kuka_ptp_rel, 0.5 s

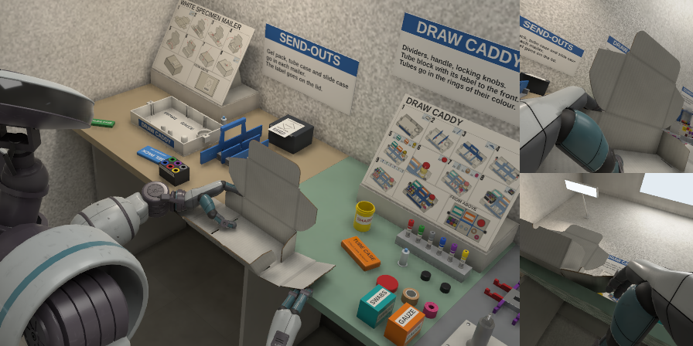R joints 11 22 -13 104 15 15 5, 664 -169 816, 87 29 -41, 40 10 91, 98, tips 21 -1 153, 30 117 155, 6 117 154. L joints 36 22 -7 87 101 -38 -23, 787 160 880, 25 -89 -38, -88 -5 -46, 59, tips 28 -19 150, 30 -98 154, 6 -98 155. Torso joints 487. Base. Camera -224 -779 1963, 63 54 -56, 69 -72 7

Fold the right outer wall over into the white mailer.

R: PTP_REL {A1 1.70, A2 2.53, A3 0.37, A4 12.44, A5 3.07, A6 -20.84, A7 3.27}
L: PTP_REL {A1 0.04, A2 -0.03, A3 -0.01, A4 -0.08, A5 0.02, A6 -0.03, A7 -0.05}
L: GRIP(68.6)
L: SET_thumb({thumb_x 0.2, thumb_y -1.1, thumb_z 0.3})
